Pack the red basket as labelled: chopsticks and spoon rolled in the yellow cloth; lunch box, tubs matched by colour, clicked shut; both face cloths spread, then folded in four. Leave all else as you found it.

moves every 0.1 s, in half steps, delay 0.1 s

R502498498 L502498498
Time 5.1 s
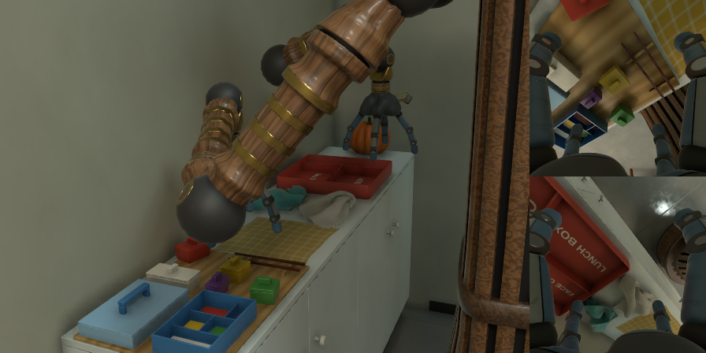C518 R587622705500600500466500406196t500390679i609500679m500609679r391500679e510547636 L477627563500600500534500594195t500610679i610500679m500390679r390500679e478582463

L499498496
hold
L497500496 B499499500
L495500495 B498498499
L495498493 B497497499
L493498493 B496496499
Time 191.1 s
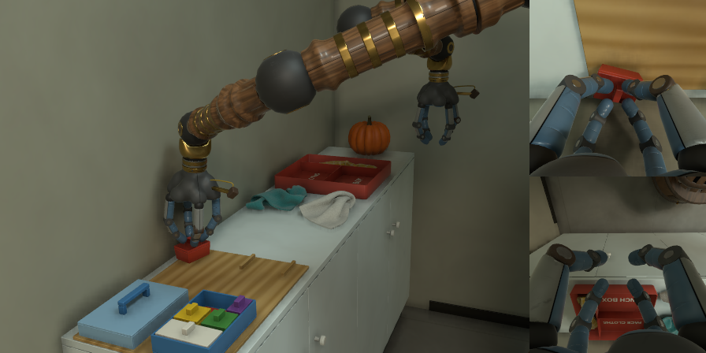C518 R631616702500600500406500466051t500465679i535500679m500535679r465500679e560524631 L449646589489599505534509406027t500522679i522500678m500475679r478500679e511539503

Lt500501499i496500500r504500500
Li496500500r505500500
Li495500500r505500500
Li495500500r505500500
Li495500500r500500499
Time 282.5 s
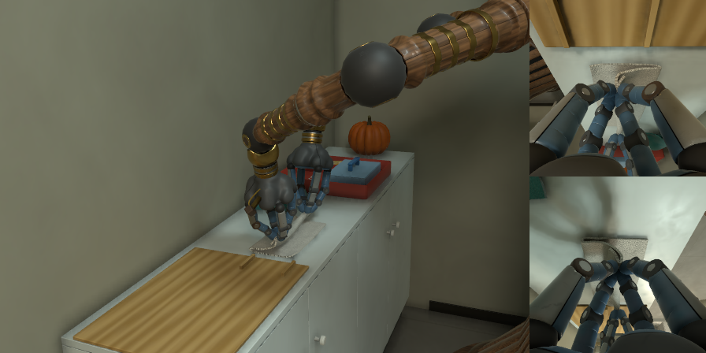C518 R524648640488596475536480409000t500487679i514503679m501507682r491498681e603530598 L503648594512596525407519468004t500513679i514498680m502489681r495501681e547537497

hold
hold
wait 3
R500500502 L500498502
R498500502
hold
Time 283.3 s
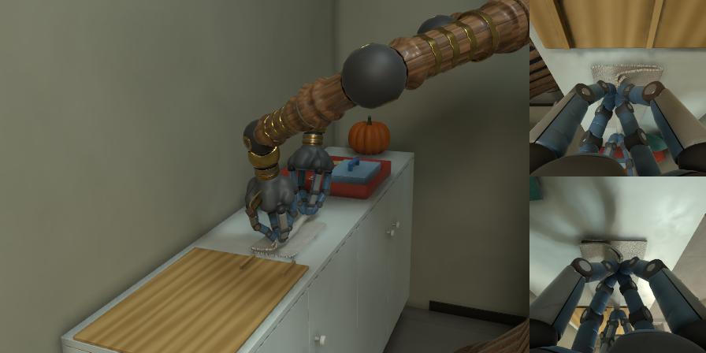C518 R524648640488596475536480409000t500487679i514503679m501507682r491498681e603531599 L503648594512596525407520468004t500513679i514498680m502489681r495501681e547537497

hold
hold
R500488502 L500488502
R498476502 L498476502
R497464504 L497464504
R495456507 L495456505
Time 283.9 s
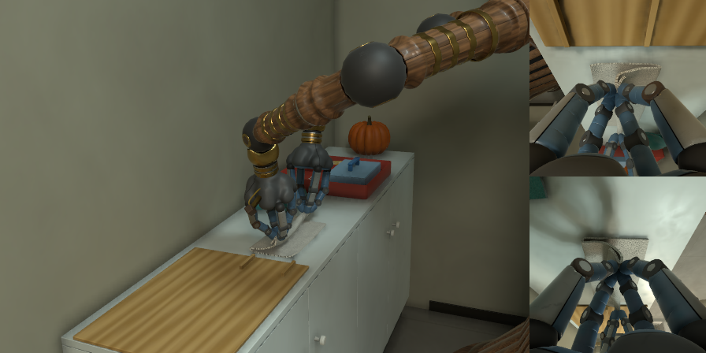C518 R523645640488596475536480409000t500487679i514503679m501507682r491498681e603528598 L503645595512596525407519468004t500513679i514498680m502489681r495501681e547535497

R493450507 L493450507e493476505
R493448507 L493446507e493474505
R493446507 L493446509e493472505
R493446507 L491446507
R489446509 L491446509
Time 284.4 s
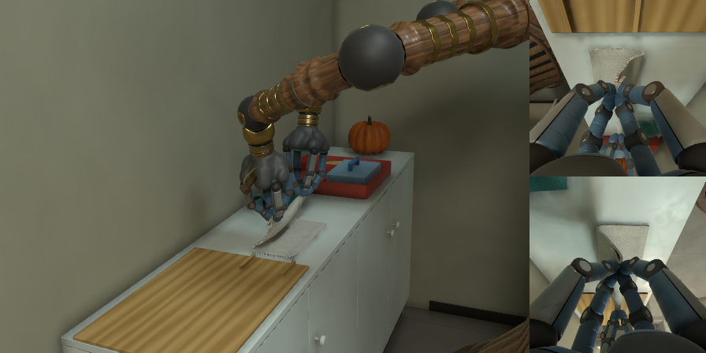C518 R521632642488596475536480409000t500487679i514503679m501507682r491498681e602520598 L500632596511596525407519468004t500513679i514498680m502489681r495501681e546527497

R487446510 L489446509
R485448510 L485448512e491478511
R483450512 L483450512e488478518
R482452514e488490516 L479450513e490478515
R480452515e488492518 L480452515e493490511
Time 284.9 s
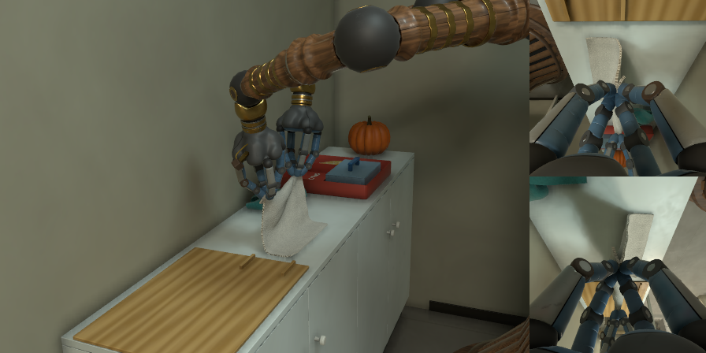C518 R516618645488596475536480409000t500487679i514503679m501507682r491498681e600513601 L495618599512596525407519468004t500513679i514498680m502489681r495501681e544519499

R478454515 L478454517e488488520
R474452516 L474452516e487482524
R472458518 L470456518e486486528
R468464518 L468464518e482490533
R468476518 L470476518
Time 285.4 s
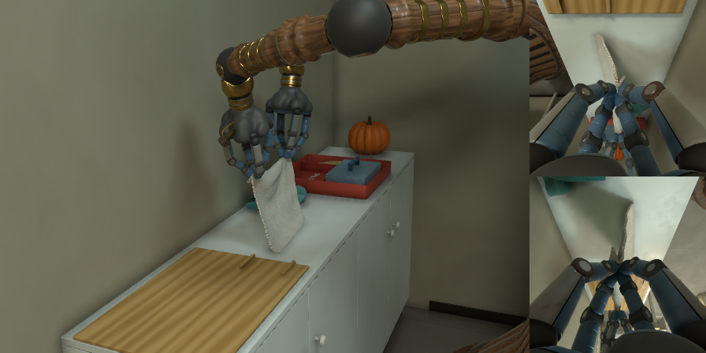C518 R509606649489596475536480409000t500487679i514503679m501507682r491498681e597509607 L488606603512596525407520468004t500513679i514498680m502489681r495501681e541515505

R470482516 L470482516
R478486513 L478488513
R485492508 L485492508
R495494505 L495494505
hold
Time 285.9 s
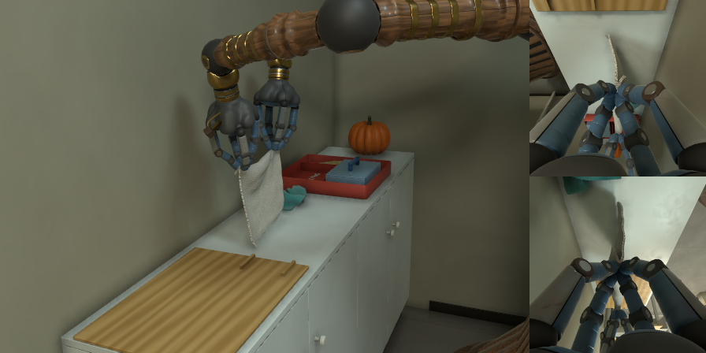C518 R501603652489596475536480409000t500487679i514503679m501507682r491498681e594509612 L481603607512596525407520468004t500513679i514498680m502489681r495501681e539515510

hold
hold
hold
hold
hold
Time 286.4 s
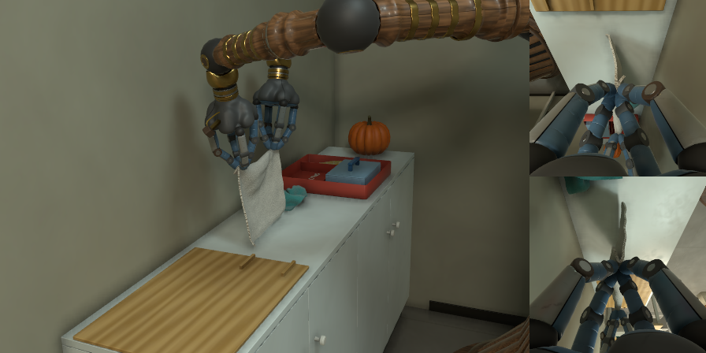C518 R502603652488596475536480409000t500487679i514503679m501507682r491498681e594509612 L481603607512596525407520468004t500513679i514498680m502489681r495501681e539515510

hold
hold
hold
hold
hold
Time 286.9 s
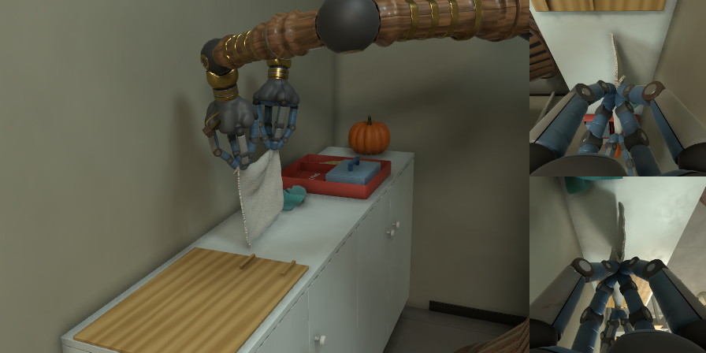C518 R502603652488596475536480409000t500487679i514503679m501507682r491498681e594509612 L481603607512596525407520468004t500513679i514498680m502489681r495501681e539515510

hold
hold
hold
hold
hold
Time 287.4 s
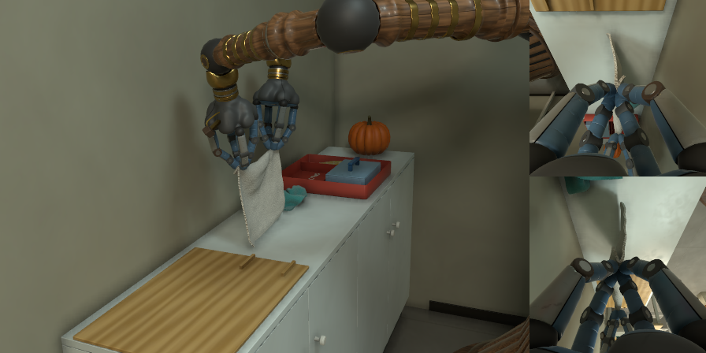C518 R502603652488596475536480409000t500487679i514503679m501507682r491498681e594509612 L481603607512596525407520468004t500513679i514498680m502489681r495501681e539515510

hold
hold
hold
hold
hold
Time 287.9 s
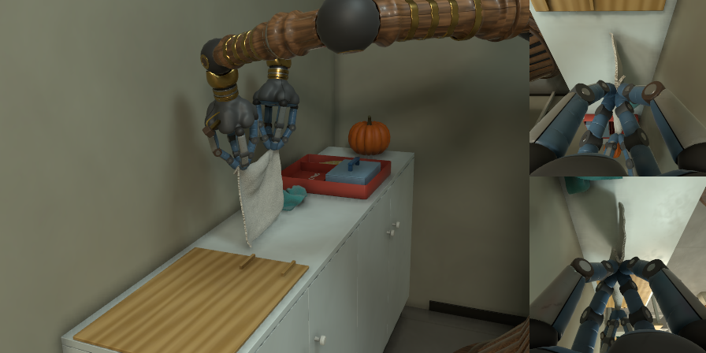C518 R502603652488596475536480409000t500487679i514503679m501507682r491498681e594509612 L481603607512596525407520468004t500513679i514498680m502489681r495501681e539515510

hold
hold
hold
R508504499 L510502499
R516512496 L516510496
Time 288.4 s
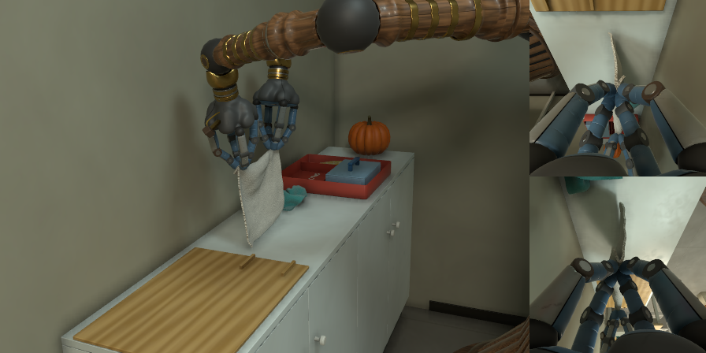C518 R502603652488596475536480409000t500487679i514503679m501507682r491498681e594509612 L481603607512596525407520468004t500513679i514498680m502489681r495501681e539515510

R523518491 L521516491
R527520490 L527520488e505508489
R533520488 L533522488
R537520487 L537520487
R538520485 L538520485
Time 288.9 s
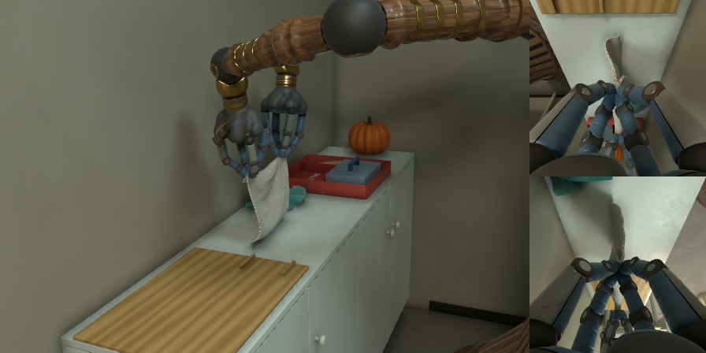C518 R509609649488596474536480409000t500487679i514503679m501507682r491498681e597511606 L488609603512596525407519468004t500513679i514498680m502489681r495501681e541517504

R538520485 L538518485
R538520485 L538520485e510508483
R536522485 L536522485
R535524487 L534524485
R537528487 L535526487
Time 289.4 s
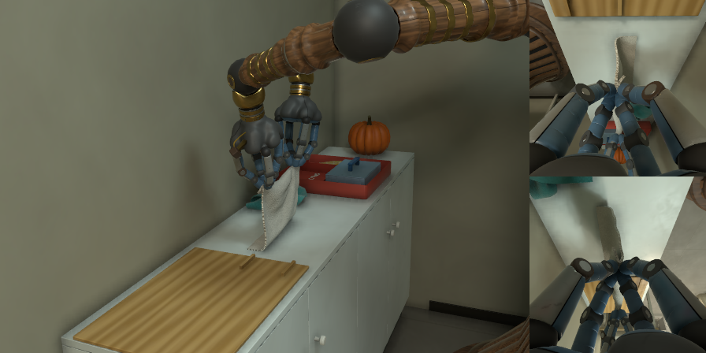C518 R518616645488596474536480409000t500487679i514503679m501507682r491498681e602512599 L498616599512596525407519468004t500513679i514498680m502489681r495501681e545519498

R533526488 L533524488
R532526486 L533526488e510514485
R532528486 L532528486e510512485
R533528488 L532526486e509514489
R533528488 L533528488
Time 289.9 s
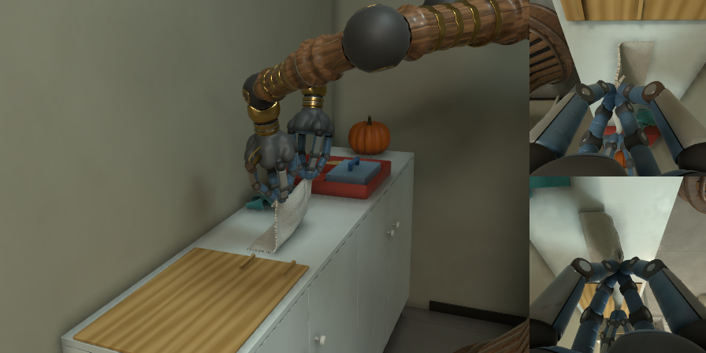C518 R527624641488596474536480409000t500487679i514503679m501507682r491498681e606515593 L506623595511596525407519468004t500513679i514498680m502489681r495501681e548522493

R531530490 L531530490
R529534490 L529532488
R527532488 L527532488
R523528491 L523530493
R519524493e507524493 L517524494e503510496
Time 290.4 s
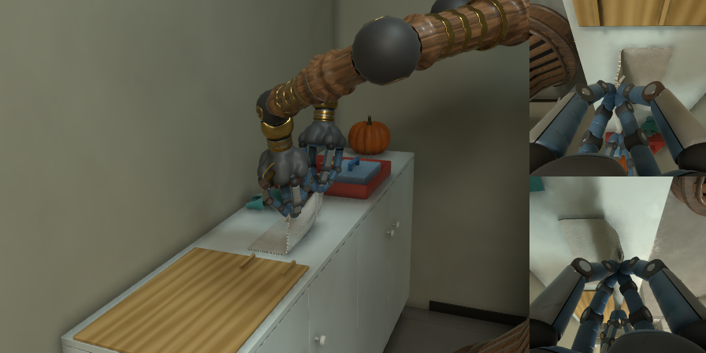C518 R533632637488596475536480409000t500487679i514503679m501507682r491498681e609519590 L513633592512596525407520468004t500513679i514498680m502489681r495501681e551527489

R516520496 L513518494
R512514498 L512510496
R506504499 L508504499
R504500499
hold
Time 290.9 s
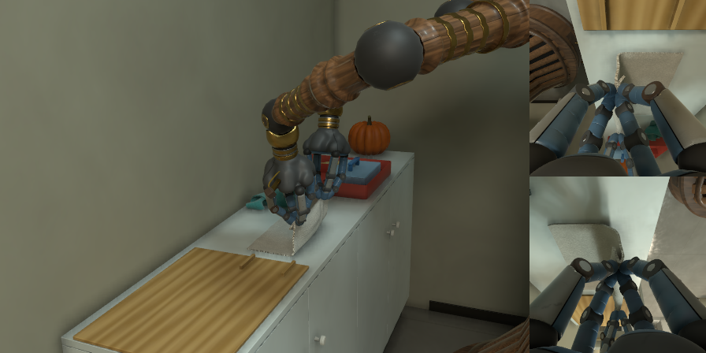C518 R536636637488596475536480409000t500487679i514503679m501507682r491498681e610521588 L515636591512596525407520468004t500513679i514498680m502489681r495501681e552528488

hold
R497500504 L497500504
R491502507 L491502507
R483504512 L483504512
R478506515 L480506515
R476508517 L476508517
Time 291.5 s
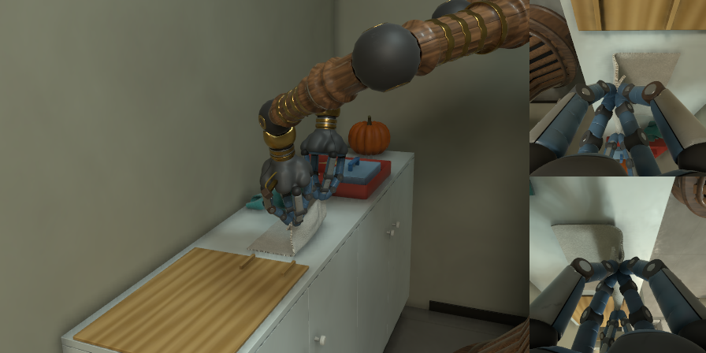C518 R532637638489596475536480409000t500487679i514503679m501507682r491498681e607523592 L511637593512596525407520468004t500513679i514498680m502489681r495501681e550530492

R474510516 L474508516
R474510518 L474510516
R476510517 L474510518e484514530
R476512517 L474512518e484512530
R474514516 L476514517e486516530
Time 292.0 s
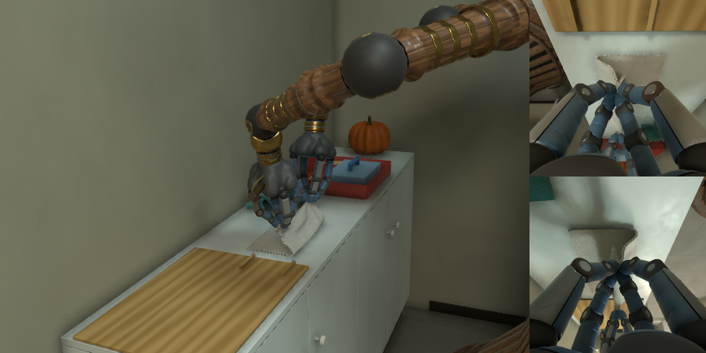C518 R525640643489596475536480409000t500487679i514503679m501507682r491498681e602526599 L504640597512596525407520468004t500513679i514498680m502489681r495501681e546533498

R476516515 L476516515e488518528
R476516513 L476516513
R478520513 L479518513
R481522513 L479520513
R485522510 L483520510
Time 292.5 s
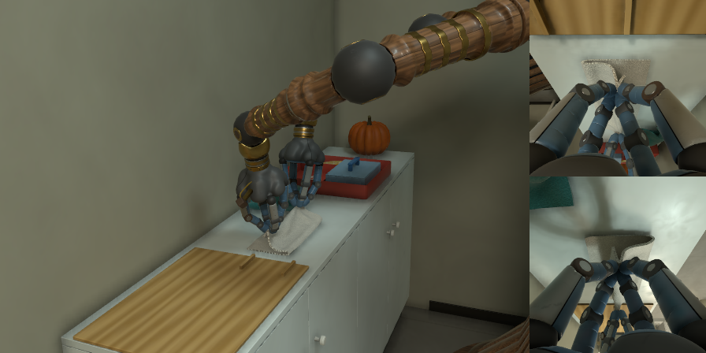C518 R517646646489596475536480409000t500487679i514503679m501507682r491498681e598532606 L497645601512596525407520468004t500513679i514498680m502489681r495501681e543537505

R487516508 L487518508
R491510505 L493512505
R497508504 L497508504500500502500
R498504502 L498502502
hold
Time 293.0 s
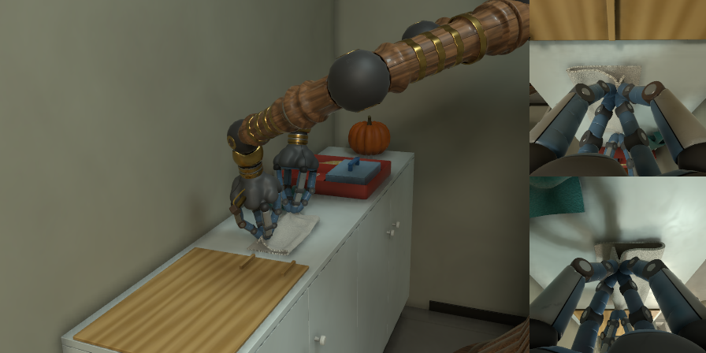C518 R514650648489596474536480409000t500487679i514503679m501507682r491498681e597534610 L493650603512596525407520468004t500513679i514498680m502489681r495501681e543540508

hold
hold
R506504499 L502502500
R508508499 L504508499
R510510499 L504510501
R510510499 L504510499
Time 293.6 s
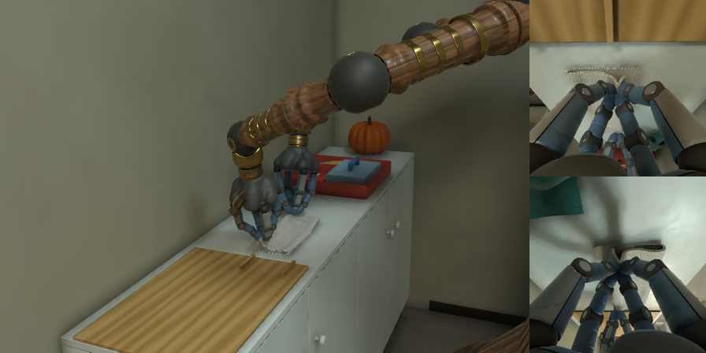C518 R515651648488596474536480409000t500487679i514503679m501507682r491498681e597535609 L493651602511596525407519468004t500513679i514498680m502489681r495501681e543541508

R510512499 L504510499
R508510499 L504510499e497506510
R508510499 L504508501
R510510499 L504508501
hold
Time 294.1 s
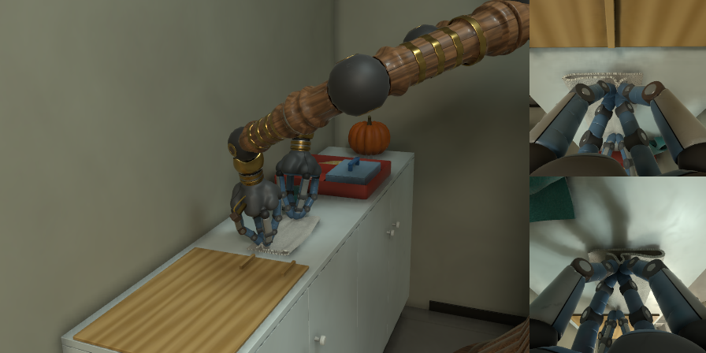C518 R516655647488596475536480409000t500487679i514503679m501507682r491498681e598537609 L494654602511596525407519468004t500513679i514498680m503489681r495501681e543543509

R504502499
hold
hold
R500502502t500516490i476497485m499474483r525502483 L500502502t500483490m497527482r526499484
R498502502t500507494i487497490m499486489r513502489 L499502504t500492493i484502489m497515488r513499490
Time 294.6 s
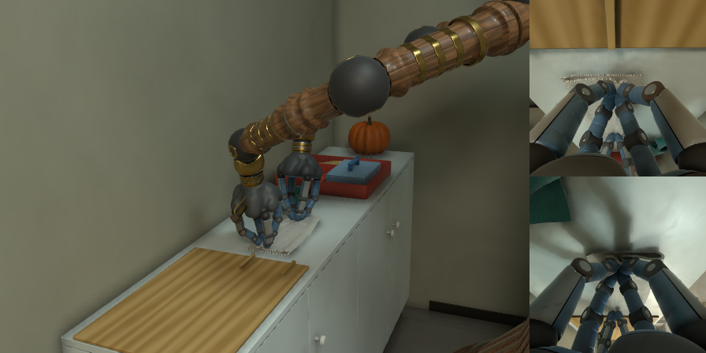C518 R517655647488596475536480409000t500487679i514503679m501507682r491498681e598537609 L494655602511596525407519468004t500513679i514498680m503489681r495501681e543543509

R496500501t500488499i507497497m499511496r490502496 L499500506t500511499i505502496m497493496r487499500
R496500501t500481500i521497499m499526499r477502498 L499500506t500520500i521502499m498478498r473499499
R494498499t500475502i524497502m499529500r471502501 L499498506t500519501i523502500m499473500r468499498
R494496499t500479501i523499502m500522501r478501502 L499496508t500518500m500480501r476500498
R496498501t500483501i518499502 L501496506t500510500i513501501m500491501r489500499
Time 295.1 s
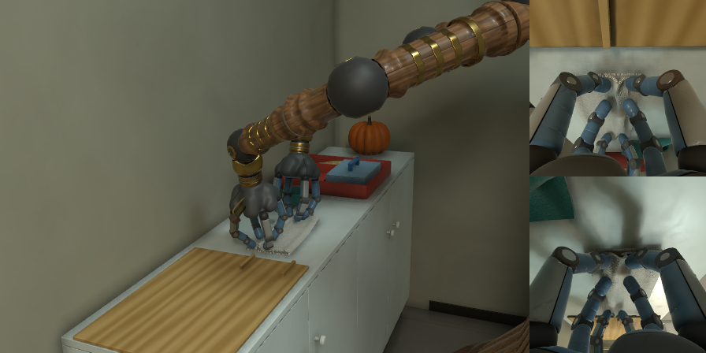C518 R515655647488596474536480409048t500466677i533500677m500533679r465500678e597537610 L493655604511596525407519468048t500534678i532500677m500466678r467500679e542543511

R496500501t500488502i514499502r497500501 L501496506t500503500i509500501
R496500501t500494501i507499501m500497499r502500499 L501496506i504500501m500502500r502500500
R496500501t500506499i492500498m500488495r511500496 L501498506t500492497i491500497m500511495r510500496
R496500501t500516495i481500494m500480491r519500492 L499498506t500487495i481500493m500518492r518500492
R494498501t500517495i478500493m500480491r519500492 L499496508t500487494i478500491m500519491r519500491
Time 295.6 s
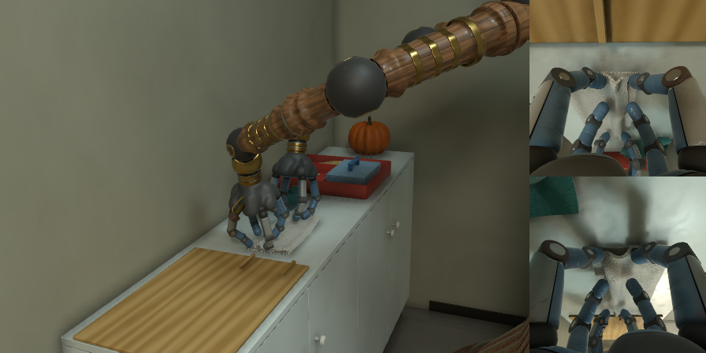C518 R513655646489596475536480409041t500465676i533500675m500526674r472500675e597538611 L492655605511596525407519468038t500531676i529500675m500474675r473500675e542543512

R494496501 L501496506t500491497i486500495
R496494499t500504500i495500499m500496500r504500499 L501496506t500498500i497500500m500502500r502500500
R496494499t500499502i503499503m500503504r497500503 L501496506t500512506i519500509m500480509r480500509
R496496499t500497503i506499504m500506505r494500505 L501496506r480500509
Rt500497502i506499504m500506504r494500504
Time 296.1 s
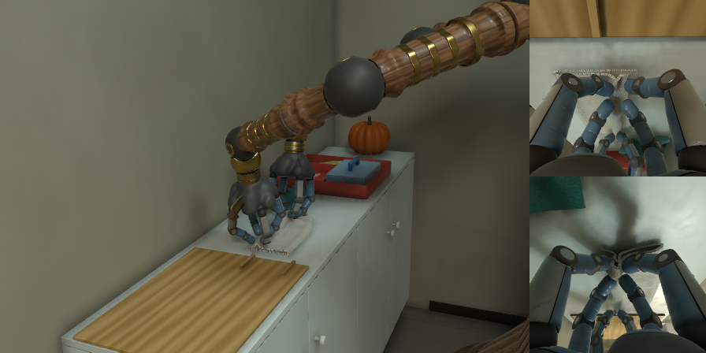C518 R511655646488596475536480409026t500473676i523500674m500518673r480500673e596538612 L492654607511596525407519468043t500533678i530500677m500470677r470500677e541544513

Rt500498502i505500503m500505503r495500503
Rt500498501i504500502m500504502r496500502
Rt500498501i503500502m500503502r496500502
Rm500503502 Li502500500
Rt500499501i502500501
Rt500499501i502500501m500502501r498500501 Li502501501
Rt500496501i505500501m500506501r495500501 L502498502i502501501
Rt500490500i512500501m500514501r487500501
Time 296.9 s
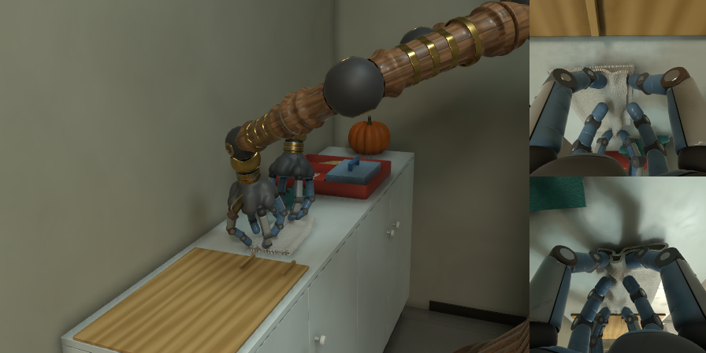C518 R511655646488596475536480409039t500468678i530500678m500526678r471500678e596538612 L491654607511596525407519468052t500536679i536500679m500464679r465500679e541544513

Rt500487500i515500501m500519501r484500501
Rt500490500i514500501r486500501
Ri512500501m500509500
Ri509500501
Ri508500501r499500500
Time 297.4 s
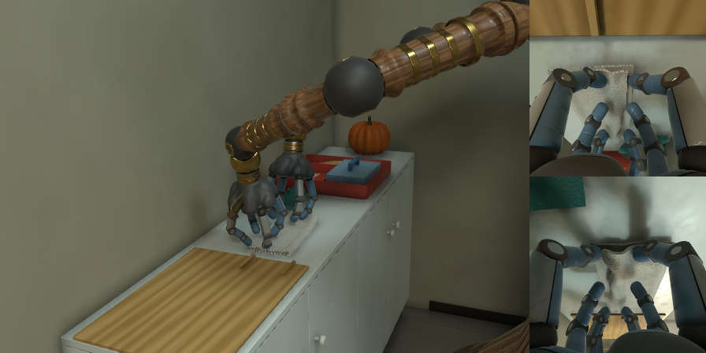C518 R511655646488596475536480409071t500455679i545500678m500545679r454500679e596538612 L491654607511596525407519468052t500536679i536500679m500464679r465500679e541544513

hold
Ri506499502
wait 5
Ri504498502
hold
hold
R502488502t500494500i511498502m500506500r494500500 L502492500
R502474502t500493500i513498502m500507500 L502484500
R502460498502506500500i512499501 L502476500
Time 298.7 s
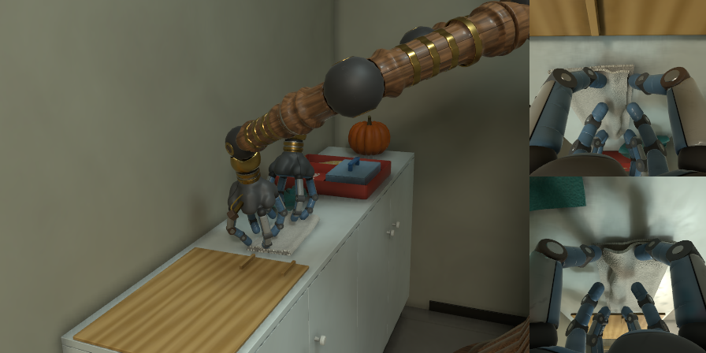C518 R511653646488596475536480409077t500451679i551499680m500548679r452500679e596536611 L491654607511596525407519468052t500536679i536500679m500464679r465500679e541543513

R503452494506512497500i502501499 L504470499i500499500e496482499
R502456488507520493500i496501499r499500500 L503466496
R500468484509528491500i494501499 L501466490498500500500i499500500
R498476484511530491500 L500472484
R500482484511530491500 L497474480498500500500
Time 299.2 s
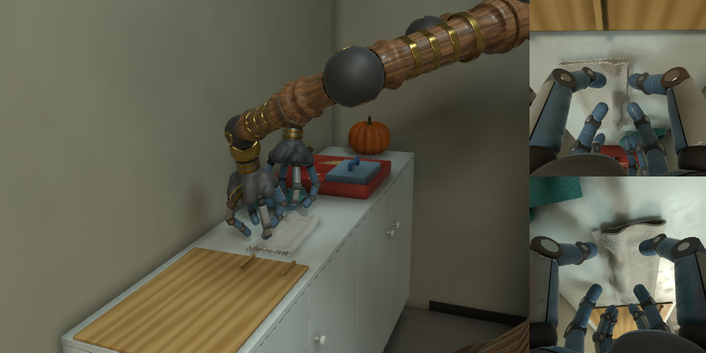C518 R511643643490598483518485403085t500448679i554500679m500552679r448500679e599530604 L491646605511596524407519468052t500536679i536500679m500464679r465500679e541537510

R500486486511532491500 L497478474496500503500
R500486484509532493500 L498480472
R500488484507532493500 L498482472496500501500
R500488484507532495500 L496482472496500501500e501482492
R498490484506532497500 L496482472496500503500e501484492
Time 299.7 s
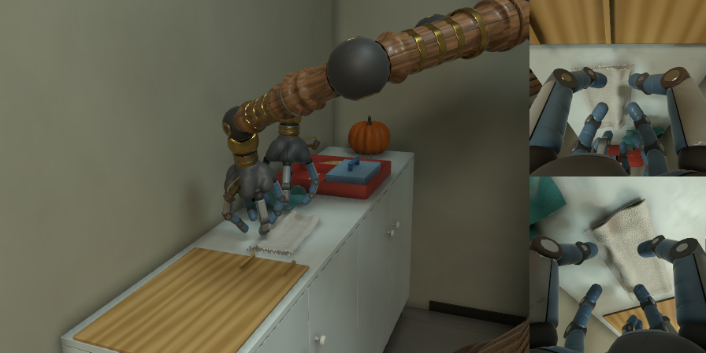C518 R510640639494600494486493401085t500448679i553500679m500552679r448500679e602530600 L490641598510597522407517467052t500536679i536500679m500464679r465500679e542532505

R498490484504534499500 L498482472496500503500e504488487
R500492486502534502500 L498482472
R500494484503534504500 L498482472496500501500
R500492484503534506500 L498482470496500501500
R500494486501532506500 L498482470496500501500
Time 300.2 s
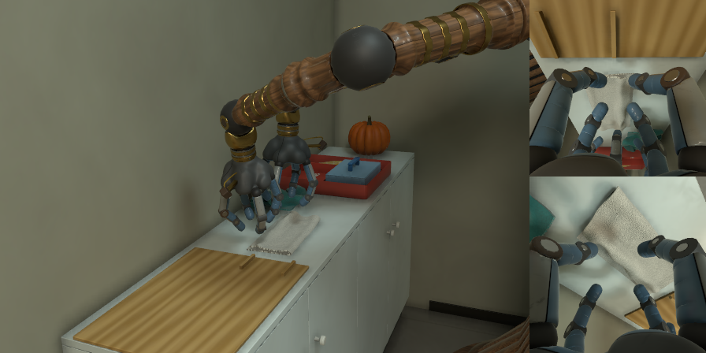C518 R509638635492600499455496411085t500448679i553500679m500552679r448500679e605531596 L488637590508598519407514467052t500536679i536500679m500464679r465500679e544528500

R498494486501532508500 L496482470496500503500
R498496484499532508500 L496482472e503488492
R498496486499532510500 L496484472
R498496488499532510500 L496484470498500500500
R498496484499532510500 L496484470
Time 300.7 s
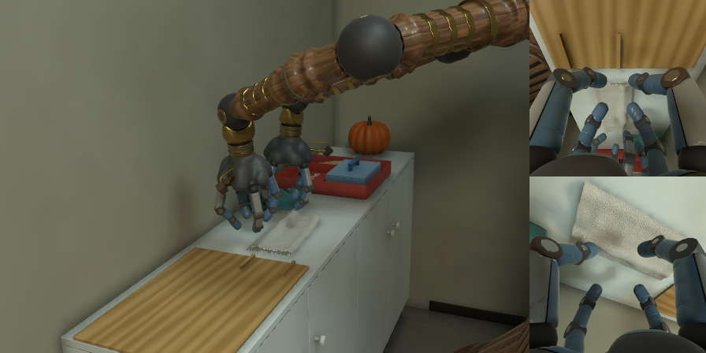C518 R507637631485599503431492429085t500448679i553500679m500552679r448500679e609531591 L487633581507598517407513467052t500536679i536500679m500464679r465500679e546525496

R500496486499534510500 L496484470
R500498486499534510500 L496486470
R498498486499532510500 L496486470e505492491
R498498488501526510500 L497486474
R501496490501522508500 L497488478
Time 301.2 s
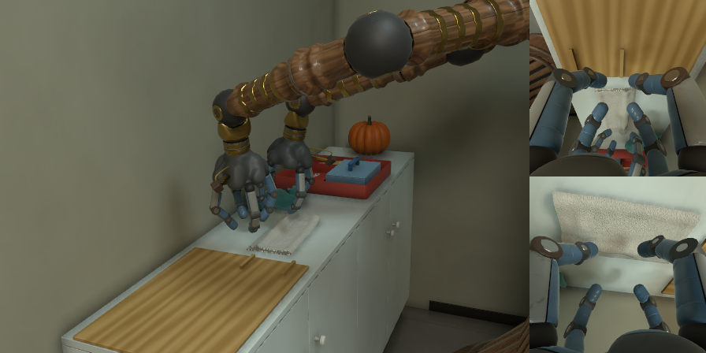C518 R506637627478597508413484453085t500448679i553500679m500552679r448500679e614532585 L485629573507598516407512467052t500536679i536500679m500464679r465500679e549522492

R501498494499518506500 L498492484
R501498494499512504500 L499494490
R502498498500506502500 L501496496
hold
hold
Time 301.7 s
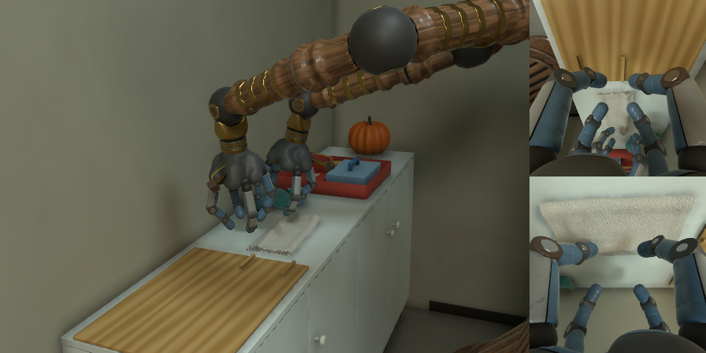C518 R505637625475596511409481464085t500448679i553500679m500552679r448500679e616533584 L484628569507598516407513467052t500536679i536500679m500464679r465500679e550522490

R502506502
R500514502
R496522503
R494526503
R496532503
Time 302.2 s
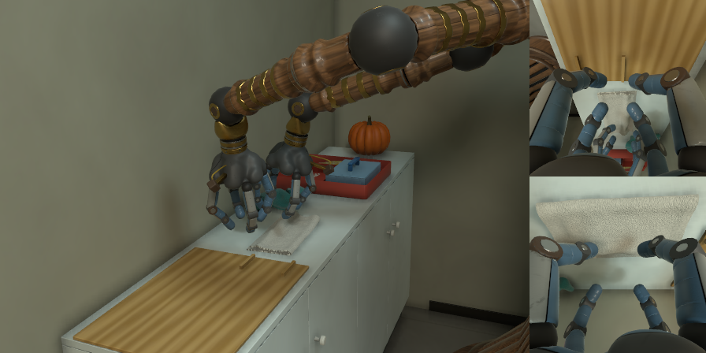C518 R504641626475596511409481464085t500448679i553500679m500552679r448500679e615536586 L484628569507598516407513467052t500536679i536500679m500464679r465500679e550522490

R496536503
R496536503
R498534502
R502532500
R502526502
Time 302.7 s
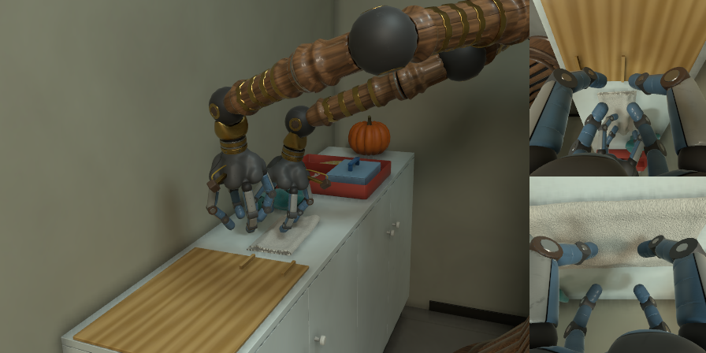C518 R503651626475596512409481464085t500448679i553500679m500552679r448500679e613542590 L484628569507598516407513467052t500536679i536500679m500464679r465500679e550522490

R502518502
R502512502
hold
hold
hold
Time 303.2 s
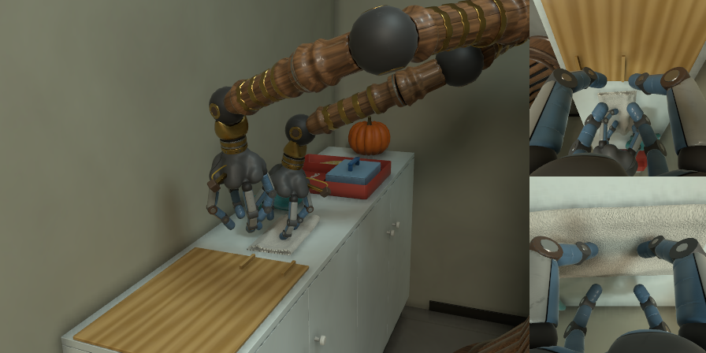C518 R503654626475596511409481464085t500448678i552500679m500552679r448500679e612544591 L484628569507598516407513467052t500536679i536500679m500464679r465500679e550522490

R504504501500500502500t500502501i497500500m500497500r504500500
R506504501503500504500t500504501i495500500m500495500r506500500
R508504499
R508504499503500504500t500505500i496499500m500495500r506500500
R508504499501500504500t500505500i496499501m500495500r506500500
R508504499501500504500t500505500i496499501m500495500r506500500
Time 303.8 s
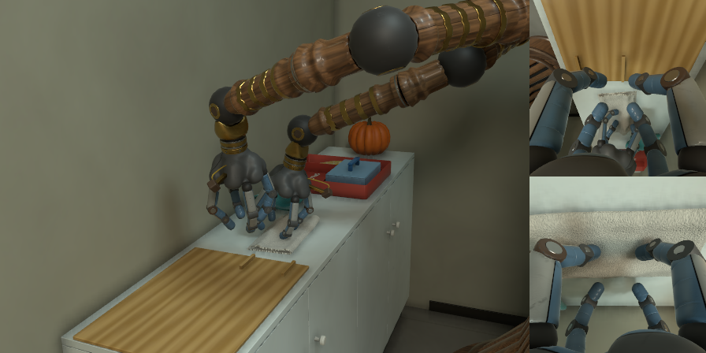C518 R504655626474596512409480464073t500454679i546501678m500547679r455500679e614544589 L484628569507598516407513467052t500536679i536500679m500464679r465500679e550522490

R508504497501500506500t500504500i496499500m500495500r506500499
R508504499t500504500i495499500m500495500r506500499e510518497
R508504499503502504500t500504500i496499500m500495500r505500500e510518497
R508504499t500503500i496499500m500495500r504500500
R508504497501500504500t500503501i496499501m500495500r504500500
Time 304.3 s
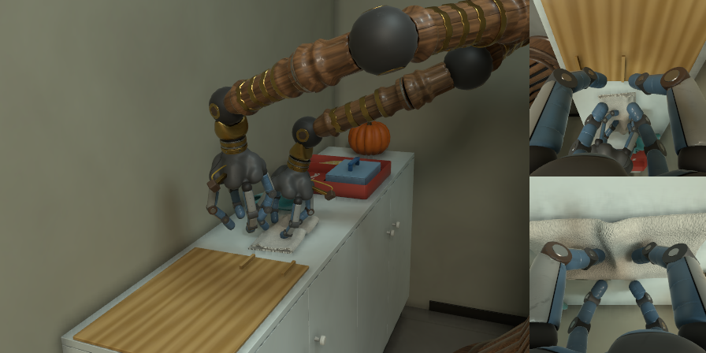C518 R505655625471595514409478464057t500463678i538502678m500539679r464500679e617546587 L484628569507598516407513467052t500536679i536500679m500464679r465500679e550522490

R508504499501500504500t500503501m500495500r505500500
R508502499503500504500t500503501i497498501m500495500r505500500
R508504499t500504500i496498500m500495500r505500500
Rt500504500i496498500m500495500r505500500
R508504499t500504501i496498501m500495500r505500500
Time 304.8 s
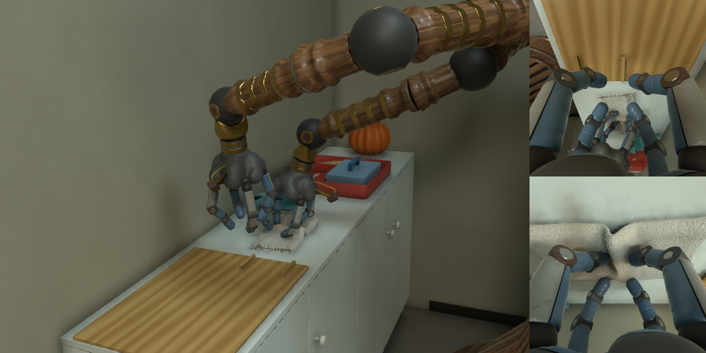C518 R506655624469594514410476464043t500469678i532502678m500532679r470500679e619546585 L484628569507598516407513467052t500536679i536500679m500464679r465500679e550522490

R508504499t500503501i497499501m500495500r505500500
R508504499t500503501i496499501m500495500r505500500
R508504499t500504500i496499500m500495500r505500500
R508504499t500504500i495498500m500495500r505500500
R508504499t500504501i495498501m500494500r506500500
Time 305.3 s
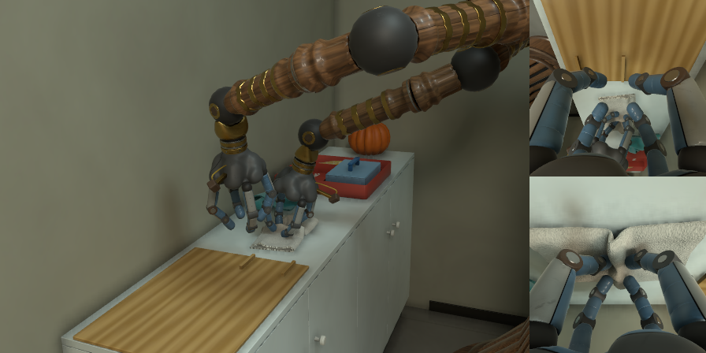C518 R507655624469594514410476464029t500477678i525502678m500525679r477500679e620546584 L484628569507598516407513467052t500536679i536500679m500464679r465500679e550522490

R508504499t500504501m500494500r506500500
R508504499t500504500i495498500m500494499r506500499
R508506501t500505500i494498499m500493499r507500499
R508506501t500505500i494497499m500494499r507500499
R508506501t500503500i499497499m500493499r507500499
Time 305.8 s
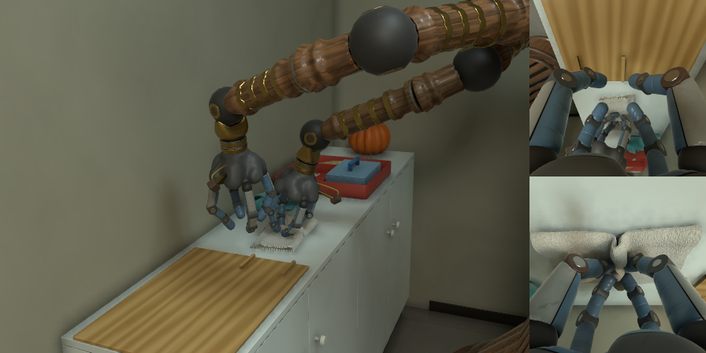C518 R508656624469594515410476464016t500483679i520503679m500518680r483500680e621546584 L484628569507598516407513467052t500536679i536500679m500464679r465500679e550522490

R506506499t500499499m500492498r509500498
R506506499t500499499i499496499m499491498r504500498
Rt500505498i494496497m499491495r509500495
Rt500511495i486496493m499484490r518500489
Rt500516492i478496488m499477484r525501484
